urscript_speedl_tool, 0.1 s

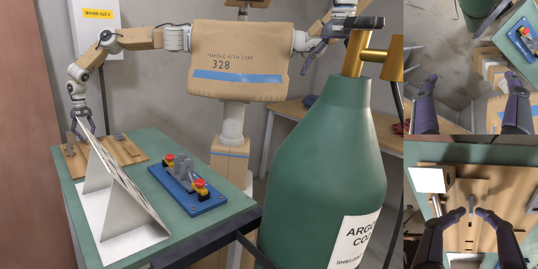R -542 498 1106, 9 99 -12, 82 0 57, 17, tips 0 -17 146, 0 16 147. L 390 105 769, 0 100 0, -98 0 18, 126, tips 0 75 146, 0 -74 147. Base. Camera 560, 2 39 92, 100 -4 0

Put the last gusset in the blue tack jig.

speedl(in_tool([0.001, -0.004, 0.035, 0.00, 0.00, 0.00]), a=5) # right
rq_move(226) # right
set_thumb([0.000, 0.020, 0.000]) # right
set_index([0.000, -0.026, 0.000]) # right
speedl(in_tool([0.000, 0.000, 0.000, 0.00, 0.00, 0.00]), a=5) # left
rq_move(0) # left
set_thumb([0.000, 0.000, 0.000]) # left
set_index([0.000, 0.000, 0.000]) # left
set_base([0.000, 0.000, 0.00])
